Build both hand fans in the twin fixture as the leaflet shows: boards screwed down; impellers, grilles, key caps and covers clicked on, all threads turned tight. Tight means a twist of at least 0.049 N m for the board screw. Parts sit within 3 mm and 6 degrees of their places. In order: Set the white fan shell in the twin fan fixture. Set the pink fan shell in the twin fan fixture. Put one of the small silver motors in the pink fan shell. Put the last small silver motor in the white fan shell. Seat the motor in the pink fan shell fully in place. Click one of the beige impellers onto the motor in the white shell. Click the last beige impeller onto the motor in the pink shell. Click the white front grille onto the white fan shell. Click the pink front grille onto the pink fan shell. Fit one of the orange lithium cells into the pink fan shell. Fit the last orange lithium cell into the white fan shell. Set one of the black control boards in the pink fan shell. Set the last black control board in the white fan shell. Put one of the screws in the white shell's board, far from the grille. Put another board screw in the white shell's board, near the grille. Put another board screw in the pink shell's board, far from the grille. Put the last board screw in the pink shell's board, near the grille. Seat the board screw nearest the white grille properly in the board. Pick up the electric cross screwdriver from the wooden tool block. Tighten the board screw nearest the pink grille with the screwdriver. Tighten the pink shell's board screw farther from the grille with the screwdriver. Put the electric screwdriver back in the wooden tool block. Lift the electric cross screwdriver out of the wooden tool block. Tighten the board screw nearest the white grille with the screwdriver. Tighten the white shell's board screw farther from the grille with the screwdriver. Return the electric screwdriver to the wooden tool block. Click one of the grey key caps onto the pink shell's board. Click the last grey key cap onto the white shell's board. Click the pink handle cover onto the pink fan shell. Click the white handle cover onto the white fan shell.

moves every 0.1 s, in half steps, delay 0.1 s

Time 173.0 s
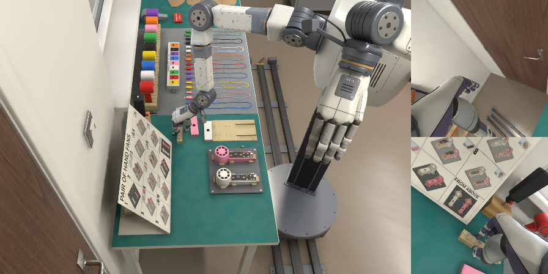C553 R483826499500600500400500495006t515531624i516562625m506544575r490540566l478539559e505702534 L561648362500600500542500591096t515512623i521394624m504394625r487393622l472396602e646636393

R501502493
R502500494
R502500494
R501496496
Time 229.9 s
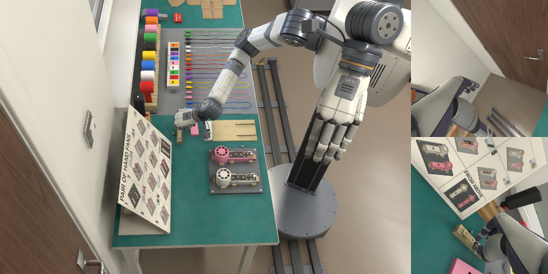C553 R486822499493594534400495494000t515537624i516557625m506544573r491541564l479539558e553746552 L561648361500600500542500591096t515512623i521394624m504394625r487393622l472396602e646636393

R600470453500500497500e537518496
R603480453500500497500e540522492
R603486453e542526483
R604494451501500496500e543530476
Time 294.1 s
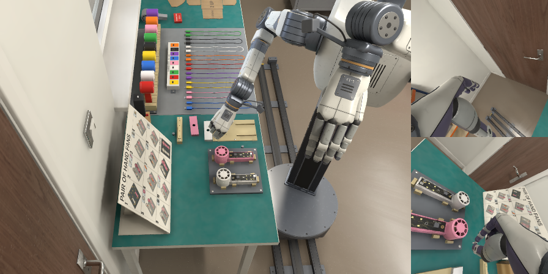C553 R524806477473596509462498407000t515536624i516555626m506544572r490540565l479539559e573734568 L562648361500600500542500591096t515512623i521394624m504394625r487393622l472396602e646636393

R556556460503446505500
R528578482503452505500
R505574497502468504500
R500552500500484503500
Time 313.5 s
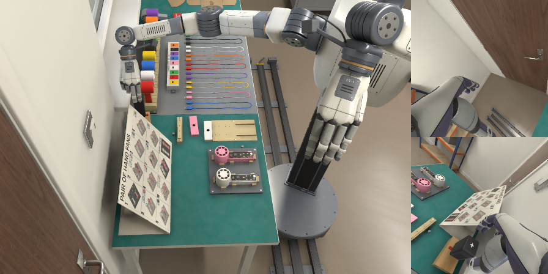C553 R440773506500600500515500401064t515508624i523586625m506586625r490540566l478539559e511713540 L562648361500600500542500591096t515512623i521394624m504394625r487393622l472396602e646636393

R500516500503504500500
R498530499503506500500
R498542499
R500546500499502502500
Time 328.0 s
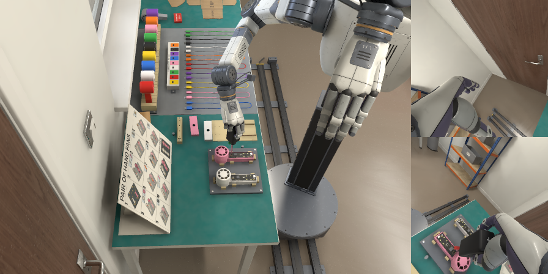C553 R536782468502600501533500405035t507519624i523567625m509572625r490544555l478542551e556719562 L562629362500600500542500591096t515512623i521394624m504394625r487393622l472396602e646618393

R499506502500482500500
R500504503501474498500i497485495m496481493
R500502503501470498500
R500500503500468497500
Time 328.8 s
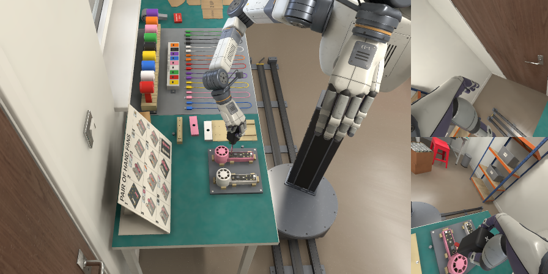C553 R536782468501600502566500425036t518519624i522569625m505570625r490544555l478542551e542715558 L561629361500600500542500591096t515512623i521394624m504394625r487393622l472396602e646618393

R502502501500470500500
R502502501501480498500t507537486
Rt505537487
hold
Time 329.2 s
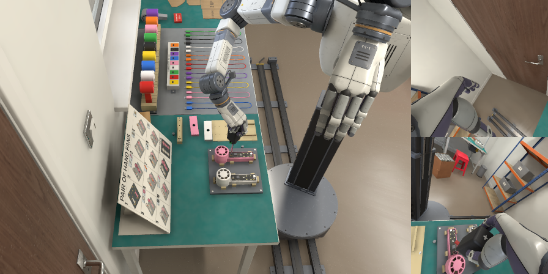C553 R536782468501600502581501441035t523520624i521571625m506569624r490544555l478542551e535713554 L562629361500600500542500591096t515512623i521394624m504394625r487393622l472396602e646618393

Rt502536488
hold
R500500500500494500500
R500500500500478500500t502536488i500482495
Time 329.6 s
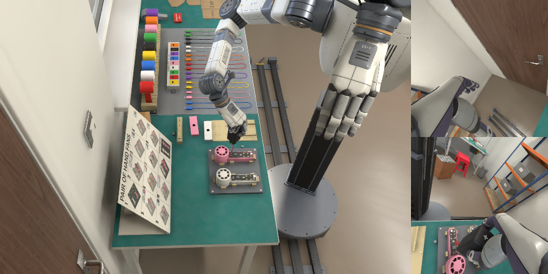C553 R536782468501600502581500441035t521520624i521571625m506569624r490544555l478542551e535713554 L562629361500600500542500591096t515512623i521394624m504394625r487393622l472396602e646618393

R500498500500472500500
R500496500500480500500t500536488
R500494500500488500500
R502492501500492500500
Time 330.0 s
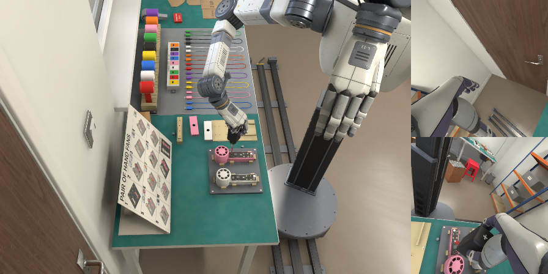C553 R536782468501600502589500454035t522520624i522571625m506569624r490544555l478542551e531712551 L561629361500600500542500591096t515512623i521394624m504394625r487393622l472396602e646618393

R502490501t498536488m500486495
R500486500500498500500
R504484498500504500500
R511480499500512500500
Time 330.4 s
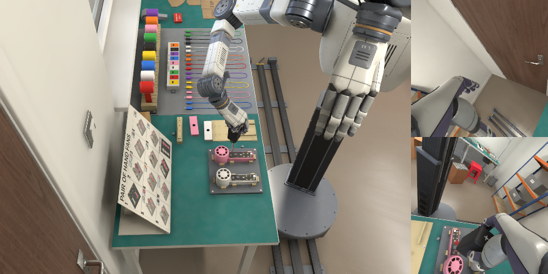C553 R536780469501600502590500457036t520520624i522571625m506570625r490544555l478542551e529712551 L562629362500600500542500591096t515512623i521394624m504394625r487393622l472396602e646618393

R525482497500528500500t499536488m499485494
R541488497500548500500
R554494497500562500500
R557496497500566500500e603524548
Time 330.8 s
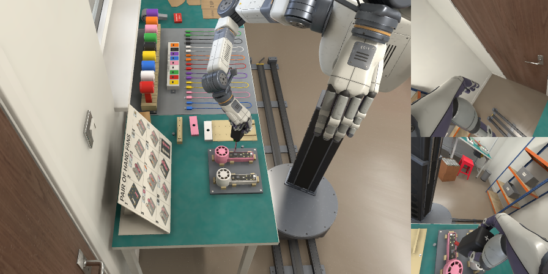C553 R541777468501600502581500442036t517520624i522571625m506570625r490544555l478542551e535712555 L561629361500600500542500591096t515512623i521394624m504394625r487393622l472396602e646618393

R555496496500566500500
R553498495500564500500
R547500497501556498500t500536488m500484494
R534502497501540498500
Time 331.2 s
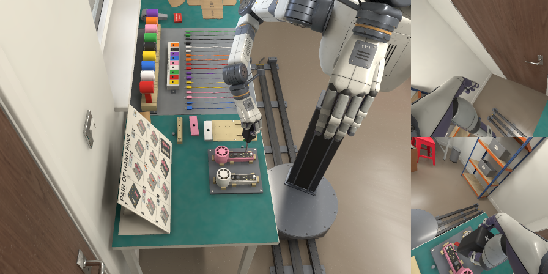C553 R552777467502600502547501412036t516520624i522571625m506571625r490544555l478542551e557716564 L562629362500600500542500591096t515512623i521394624m504394625r487393622l472396602e646618393

R520504498500524500500
hold
hold
hold
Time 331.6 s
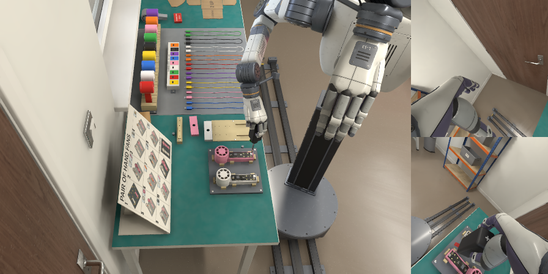C553 R557778467503600502528501404036t513520624i523570625m507571625r490544555l478542551e569719566 L562629361500600500542500591096t515512623i521394624m504394625r487393622l472396602e646618393

hold
R502506501
R503512503499498502500
R503514503
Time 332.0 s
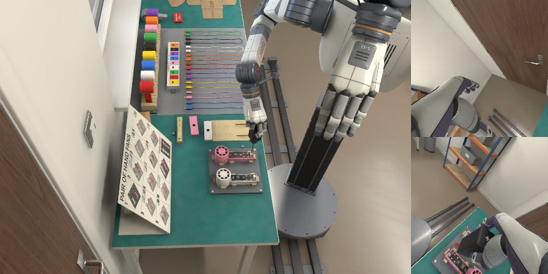C553 R556778467503600502529501404036t513520624i523570625m507572625r490544555l478542551e569719566 L561629361500600500542500591096t515512623i521394624m504394625r487393622l472396602e646618393

R502510501t504535488m499482493
hold
R500502500
hold
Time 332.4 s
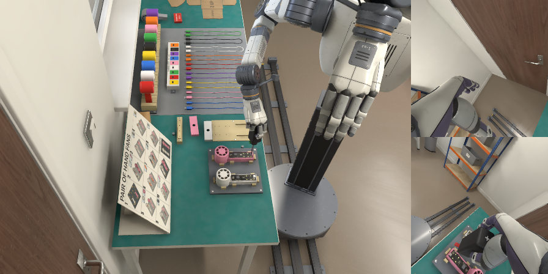C553 R557781467502600501529500404036t513520624i523570625m507571625r490544555l478542551e570719566 L562629361500600500542500591096t515512623i521394624m504394625r487393622l472396602e646618393

hold
R500502500
R500506500
R500510500t505535488
R499512502
hold
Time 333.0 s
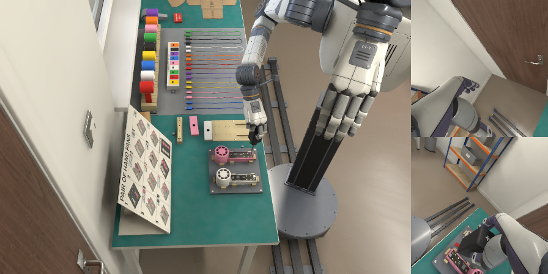C553 R557781467502600501529500404036t513520624i523570625m507571625r490544555l478542551e570719565 L562629361500600500542500591096t515512623i521394624m504394625r487393622l472396602e646618393

R499512502
hold
hold
R499514504
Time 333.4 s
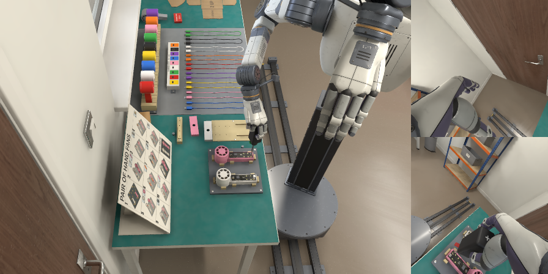C553 R557781467502600501529500404036t514520624i523570625m507571625r490544555l478542551e569719565 L562629362500600500542500591096t515512623i521394624m504394625r487393622l472396602e646618393

hold
hold
R499512502
hold
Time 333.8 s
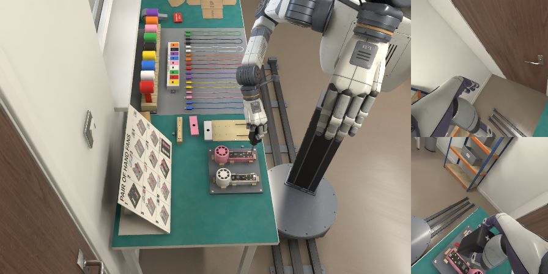C553 R557781467502600501529500404036t514520624i523570625m507571625r490544555l478542551e570719565 L562629362500600500542500591096t515512623i521394624m504394625r487393622l472396602e646618393

hold
R497512503
hold
R499514504
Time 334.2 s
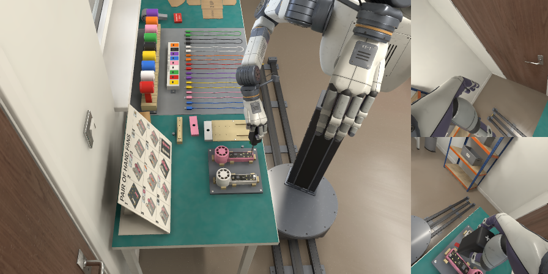C553 R557782467502600501529500404036t514520624i523570625m507571625r490544555l478542551e569719565 L562629361500600500542500591096t515512623i521394624m504394625r487393622l472396602e646618393

hold
R500512503t505536488i499484496m498483494
R499512502
hold
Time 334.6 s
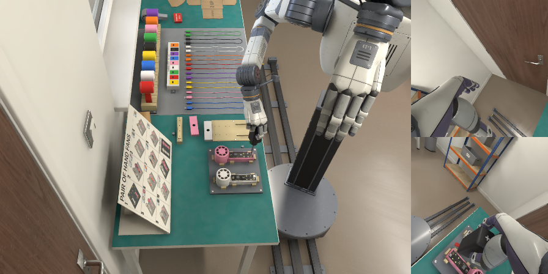C553 R557782467502600501529500404036t514520624i523570625m507571625r490544555l478542551e570719565 L562629362500600500542500591096t515512623i521394624m504394625r487393622l472396602e646618393

hold
R497514503
hold
hold
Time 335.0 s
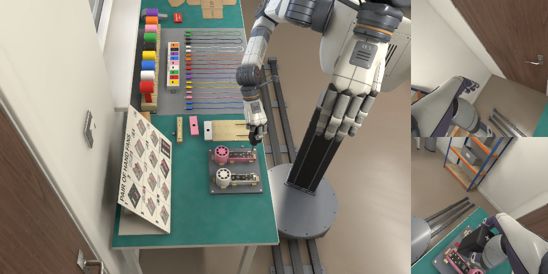C553 R557782467502600501529500404036t515520624i523570625m505571625r490544555l478542551e569719565 L562629361500600500542500591096t515512623i521394624m504394625r487393622l472396602e646618393

R500512503
hold
hold
R497514503
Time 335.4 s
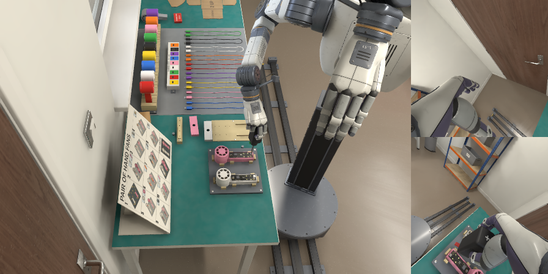C553 R557782467502600501529500404036t515520624i523570625m505571625r490544555l478542551e570719565 L562629362500600500542500591096t515512623i521394624m504394625r487393622l472396602e646618393

hold
hold
hold
hold
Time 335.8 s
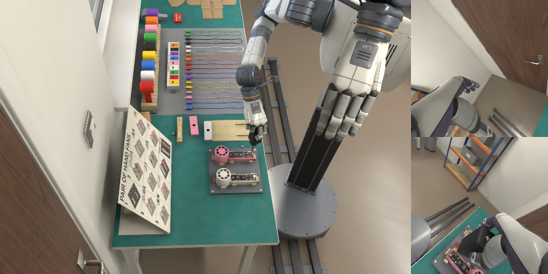C553 R557782467502600501530500405036t515520624i523570625m505571625r490544555l478542551e569719565 L562629362500600500542500591096t515512623i521394624m504394625r487393622l472396602e646618393

hold
R500514503
hold
hold
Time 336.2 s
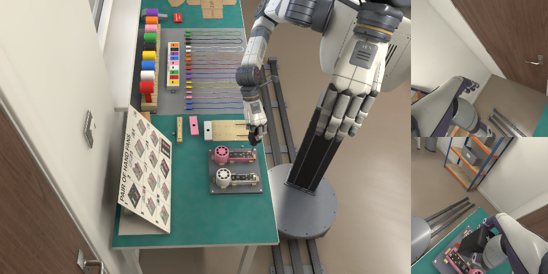C553 R557782467502600500530500405036t509520624i523569625m506573625r490544555l478542551e569719565 L562629361500600500542500591096t515512623i521394624m504394625r487393622l472396602e646618393

Rt511536489i498485496m498482494
hold
hold
hold
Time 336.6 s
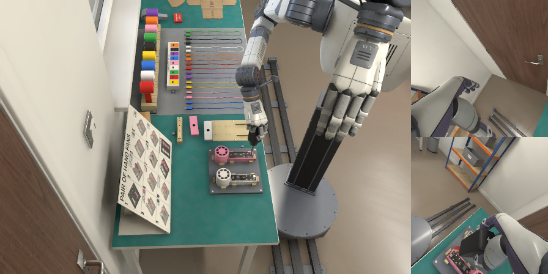C553 R557782467502600501531500405035t505520623i524567625m507572625r490544555l478542551e568719565 L562629361500600500542500591096t515512623i521394624m504394625r487393622l472396602e646618393

R495510503500488500500
R496506505500474500500
R495502503500464503500
R496498502500464503500
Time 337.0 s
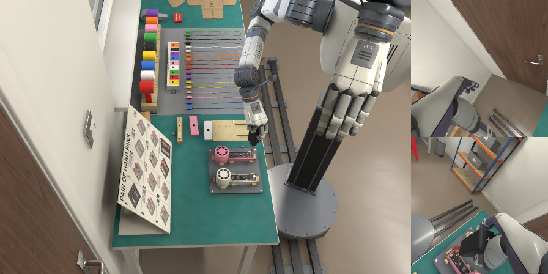C553 R557782467503600501540500408035t505520623i524567625m507573625r490544555l478542551e563718565 L562629361500600500542500591096t515512623i521394624m504394625r487393622l472396602e646618393

R499498502499462502500
R499498502500464500500
R500498503502476501500
hold
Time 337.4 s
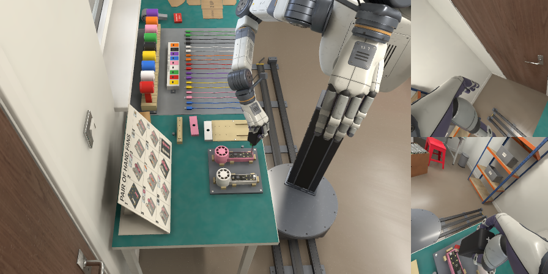C553 R557782468502600501563500422036t509520624i523568625m506572625r490544555l478542551e550715562 L561629361500600500542500591096t515512623i521394624m504394625r487393622l472396602e646618393

hold
hold
R500500500500498500500
R500498500500494500500t506536488m500484494e497504495
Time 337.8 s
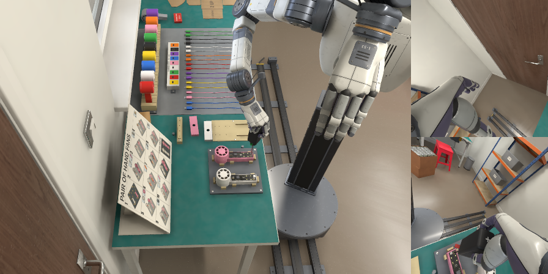C553 R557782468502600502566500425036t510519624i523569625m506572625r490544555l478542551e548715561 L562629361500600500542500591096t515512623i521394624m504394625r487393622l472396602e646618393

R500498500502492501500
R500496500502492501500
R500494500502492501500t505536489i498484495m499484495
R500492500500492500500
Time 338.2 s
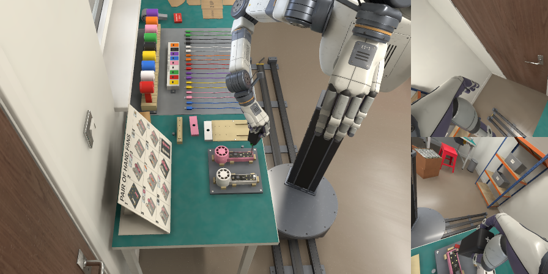C553 R557782468501600502570500429036t510519624i524569625m507572625r490544555l478542551e546715560 L562629361500600500542500591096t515512623i521394624m504394625r487393622l472396602e646618393

R500490500
R500486497
R500482490500506500500t505535489m498483494
R501480477500512500500
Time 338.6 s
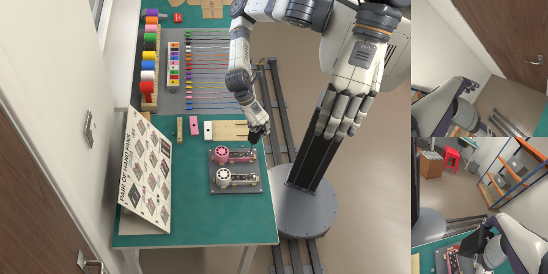C553 R557780467501600502572500430036t508520624i523569625m507572625r490544555l478542551e544714560 L561629361500600500542500591096t515512623i521394624m504394625r487393622l472396602e646618393

R501486454500524500500
R501492436500534500500
R501496426499540502500
R501496423499540502500e541570453
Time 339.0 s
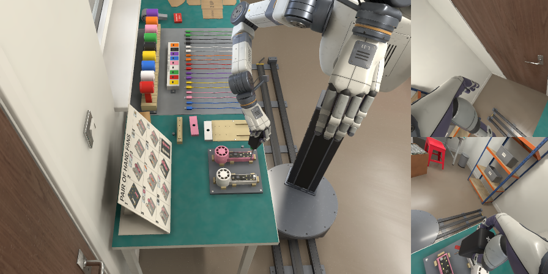C553 R557778458502600502558501419036t507520624i523569625m507572625r490544555l478542551e546720556 L562629362500600500542500591096t515512623i521394624m504394625r487393622l472396602e646618394

R501496423500540500500
R503498427500538500500
R501502444500530500500
R502504463499522502500
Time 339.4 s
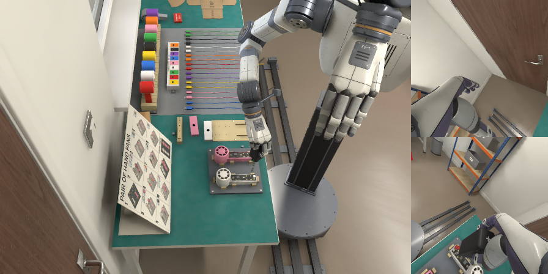C553 R557778443502600502534501406036t507520624i523569625m507572625r490544555l478542551e554734546 L562629361500600500542500591096t515512623i521394624m504394625r487393622l472396602e646618393

R500504484t505535489
hold
hold
R500498500500500500500
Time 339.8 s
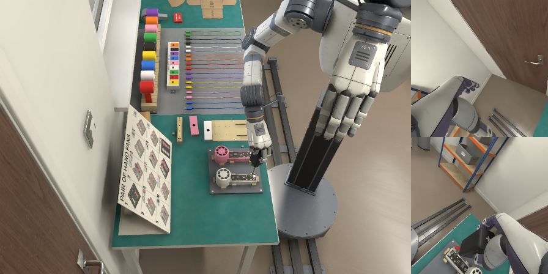C553 R557778440502600501528501404035t506520623i523569625m507572625r490544555l478542551e558738542 L562629361500600500542500591096t515512623i521394624m504394625r487393622l472396602e646618393

hold
R500498500
R502498501
R504500501498498496500
